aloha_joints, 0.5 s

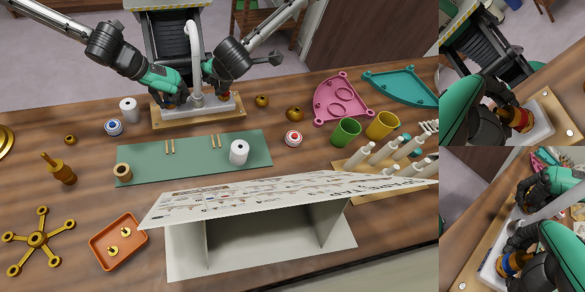R joints 104 46 -116 111 112 -37 -43, 410 -49 829, 0 0 -100, -3 100 0, 25, tips 4 28 123, 26 68 125, 6 68 125, -10 43 56, -22 42 51. L joints 93 30 -101 88 117 -96 -124, 404 97 832, 0 -2 -100, 100 1 0, 9, tips 3 -44 118, 23 -69 125, 6 -66 124, -10 -41 61, -21 -40 54. Torso joints 224. Base. Camera 887 -39 1335, -52 15 -84, 22 98 5
[1.622, 0.528, -1.764, 1.529, 2.046, -1.668, -2.163, 0.10, 0.003, -0.044, 0.118, 0.023, -0.069, 0.125, 0.006, -0.066, 0.124, -0.010, -0.041, 0.061, -0.021, -0.040, 0.054, 1.824, 0.803, -2.033, 1.944, 1.950, -0.647, -0.756, 0.26, 0.004, 0.028, 0.123, 0.026, 0.068, 0.125, 0.006, 0.068, 0.125, -0.010, 0.043, 0.056, -0.022, 0.042, 0.051, 0.224, 0.000, 0.000, 0.000]

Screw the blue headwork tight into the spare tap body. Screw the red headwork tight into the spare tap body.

[1.653, 0.555, -1.746, 1.555, 2.071, -1.692, -2.123, 0.55, 0.015, -0.013, 0.124, 0.024, -0.079, 0.125, 0.006, -0.080, 0.125, -0.010, -0.041, 0.065, -0.021, -0.039, 0.059, 1.851, 0.823, -2.001, 1.965, 1.977, -0.698, -0.761, 0.56, 0.015, 0.011, 0.124, 0.024, 0.080, 0.125, 0.006, 0.080, 0.125, -0.010, 0.040, 0.062, -0.021, 0.040, 0.056, 0.224, 0.000, 0.000, 0.001]
